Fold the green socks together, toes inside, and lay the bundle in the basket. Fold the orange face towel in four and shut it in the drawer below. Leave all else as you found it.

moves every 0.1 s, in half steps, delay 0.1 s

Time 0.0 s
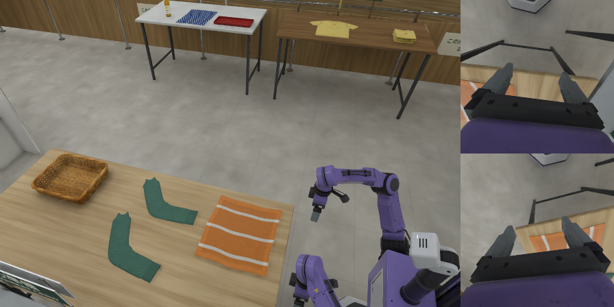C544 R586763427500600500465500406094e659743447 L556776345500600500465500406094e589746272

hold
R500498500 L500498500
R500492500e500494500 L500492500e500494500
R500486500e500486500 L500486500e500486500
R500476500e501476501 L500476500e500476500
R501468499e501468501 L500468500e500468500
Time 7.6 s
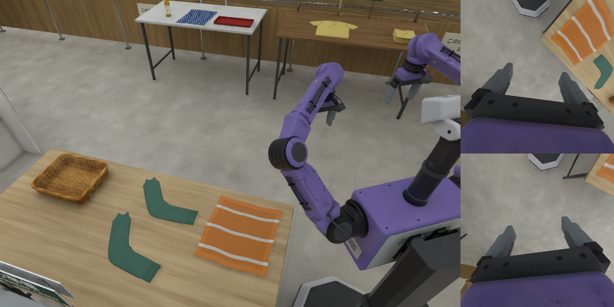C544 R666668492500600500403500478094e721648443 L581681472500600500402500478094e538650399

B524498424
B523498427
B522498432
B520498436
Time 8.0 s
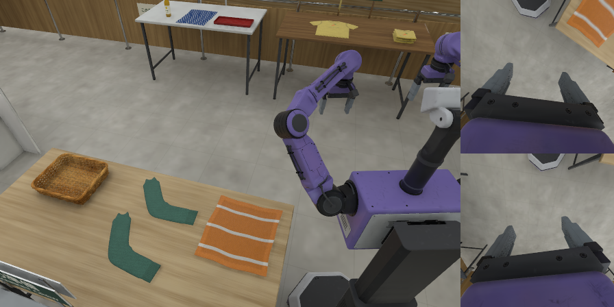C544 R691668493500600500400500500094e734648433 L604681493500600500400500501094e545650433

B518498441
B517498447
R497498497 B515499453
B513499459
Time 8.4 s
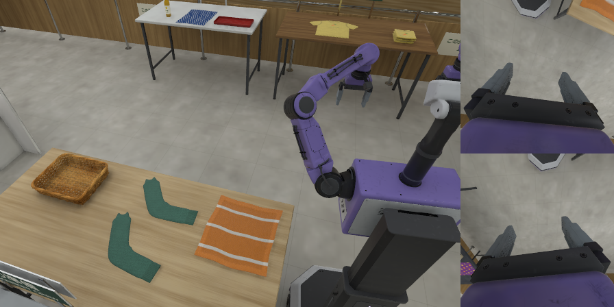C544 R710668491500600500402500518094e742648423 L624681505500600500402500518094e556650457

B511499463
B509499469
B507499477
R499500499 L497498497 B505499484
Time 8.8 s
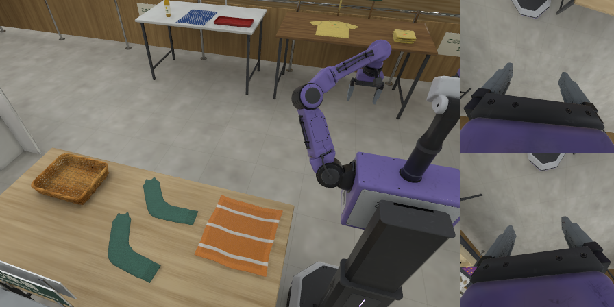C544 R720668488500600500404500528094e746648417 L637681511500600500404500528094e565650471

R497500500 B503499491
L494500500
B503499502
B506499505
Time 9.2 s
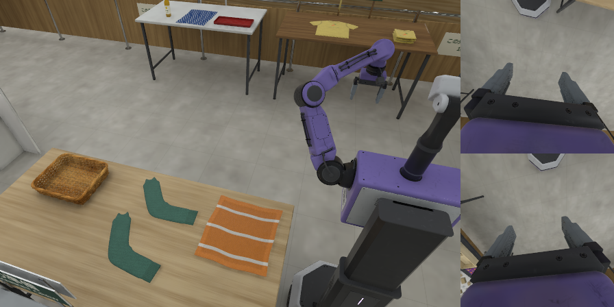C544 R722668488500600500405500530094e747648415 L639681512500600500405500530094e568650475

B510499510
B514499515
B518499520
B522500524
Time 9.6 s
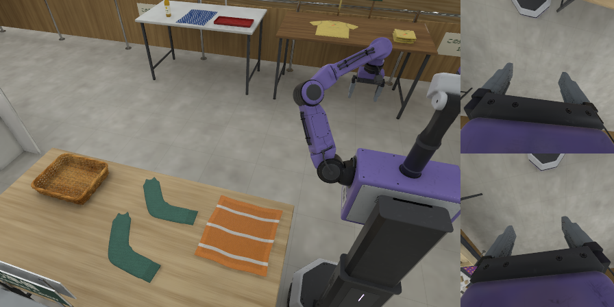C544 R722668494500600500404500528094e747648421 L638681517500600500404500528094e567650478

R497500503 B525500528
B528500532
L499500501 B532501537
B535501541
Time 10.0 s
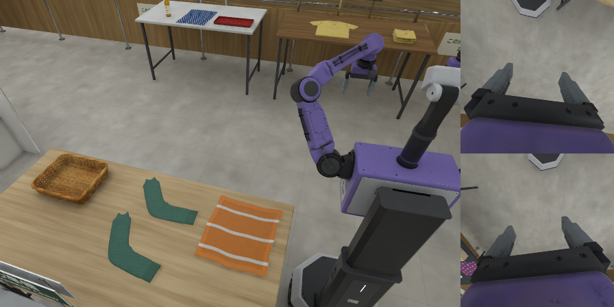C544 R718668509500600500402500522094e749648437 L633681527500600500402500522094e566650483

R498500504 B538502543
B542502545
B545503547
B548503549
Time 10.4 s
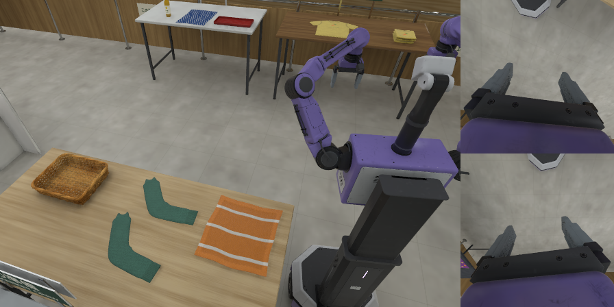C544 R710668534500600500401500510094e748648464 L623681541500600500401500511094e561650490

B551503551
B554504551
B556504554
B558504554
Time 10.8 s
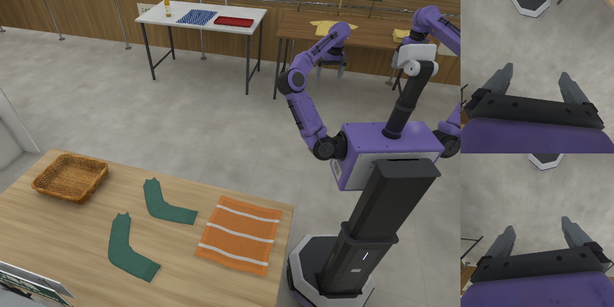C544 R695668564500600500400500496094e743648499 L608681559500600500400500496094e555650498

B561505555
R497500500 B563505557
B565505556
B567505556
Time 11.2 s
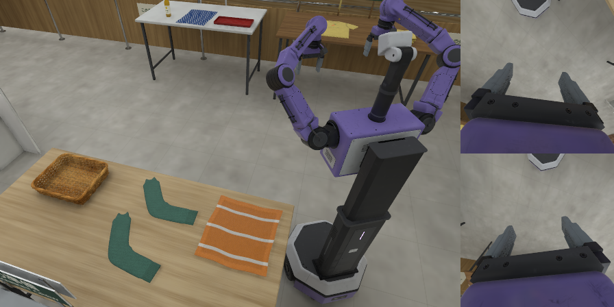C544 R671668596500600500402500478094e730648541 L587681576500600500402500478094e545650507

B569505559
B571505560
B572505561
B573505563
